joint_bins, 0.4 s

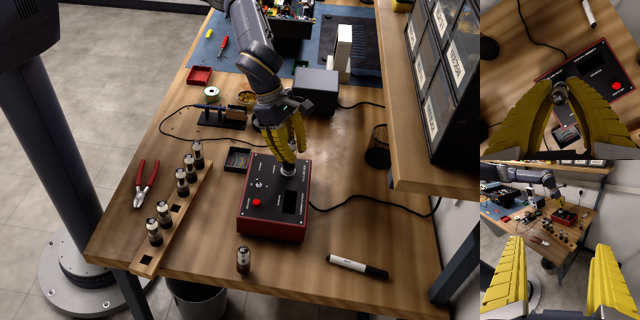R joints 4 38 47 133 -112 117 -54, 380 -376 1156, 54 77 -36, 79 -60 -11, 110. L joints 73 28 -81 81 -149 84 26, 771 157 931, 44 -5 -89, -10 -99 0, 22. Camera 1008 -489 1609, -36 60 -72, 86 51 0

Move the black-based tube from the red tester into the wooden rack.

128 128 127 128 128 128 128 255 133 129 128 131 130 133 127 1
